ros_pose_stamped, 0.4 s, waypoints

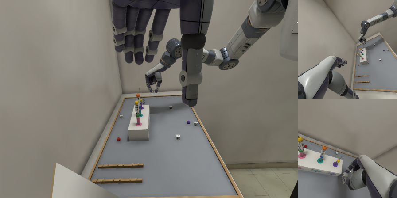R 491 -360 154, 3 8 -100, 94 -33 0, 2, tips 15 35 124, 16 59 125, 7 44 66, -9 40 58, -21 39 53. L 478 151 363, 11 -23 -97, -40 88 -26, 96, tips 15 12 123, 21 -106 124, 4 -106 125, -13 -107 122, -28 -104 102. Base. Camera 493 349 408, 3 -92 -39, -100 -1 -7
right_pose: {position: {x: 0.4911, y: -0.3604, z: 0.1537}, orientation: {x: -0.814, y: -0.579, z: -0.033, w: 0.025}}
right_gripper: {position: 0.0016}
right_thumb: {thumb_x: 0.0151, thumb_y: 0.0346, thumb_z: 0.1239}
right_index: {index_x: 0.0158, index_y: 0.0586, index_z: 0.1251}
right_middle: {middle_x: 0.0067, middle_y: 0.0438, middle_z: 0.0658}
right_ring: {ring_x: -0.0094, ring_y: 0.0400, ring_z: 0.0582}
right_little: {little_x: -0.0210, little_y: 0.0393, little_z: 0.0527}
left_pose: {position: {x: 0.4785, y: 0.1509, z: 0.3633}, orientation: {x: -0.210, y: 0.969, z: -0.126, w: 0.029}}
left_gripper: {position: 0.0960}
left_thumb: {thumb_x: 0.0150, thumb_y: 0.0120, thumb_z: 0.1231}
left_index: {index_x: 0.0211, index_y: -0.1057, index_z: 0.1242}
left_middle: {middle_x: 0.0040, middle_y: -0.1062, middle_z: 0.1253}
left_ring: {ring_x: -0.0125, ring_y: -0.1069, ring_z: 0.1215}
left_little: {little_x: -0.0281, little_y: -0.1044, little_z: 0.1022}
base: {forward: 0.0000, left: 0.0000, turn_left: 0.000}

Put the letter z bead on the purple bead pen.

right_pose: {position: {x: 0.5380, y: -0.3550, z: 0.2027}, orientation: {x: -0.732, y: -0.680, z: -0.032, w: 0.026}}
right_gripper: {position: 0.0000}
right_thumb: {thumb_x: 0.0160, thumb_y: 0.0452, thumb_z: 0.1209}
right_index: {index_x: 0.0175, index_y: 0.0485, index_z: 0.1215}
right_middle: {middle_x: 0.0068, middle_y: 0.0449, middle_z: 0.0627}
right_ring: {ring_x: -0.0104, ring_y: 0.0416, ring_z: 0.0566}
right_little: {little_x: -0.0209, little_y: 0.0400, little_z: 0.0517}
left_pose: {position: {x: 0.4788, y: 0.1508, z: 0.3632}, orientation: {x: -0.210, y: 0.969, z: -0.126, w: 0.029}}
base: {forward: 0.0000, left: 0.0002, turn_left: 0.000}
